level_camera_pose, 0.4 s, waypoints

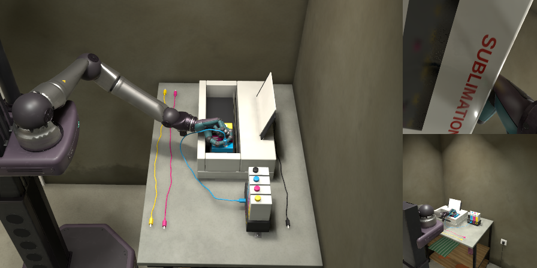R 95 1304 1176, 58 25 -77, 81 -20 55, 0, tips 13 37 105, 19 57 108, 6 45 62, -10 43 56, -22 42 51. Base. Camera 1448, 0 73 69, 100 0 0
R524826544558525423581480555000t500500500i500500500m500500500r500500500l500500500 B500500500

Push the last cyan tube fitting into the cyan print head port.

R524825544556526421582490556005t500495501i500504500
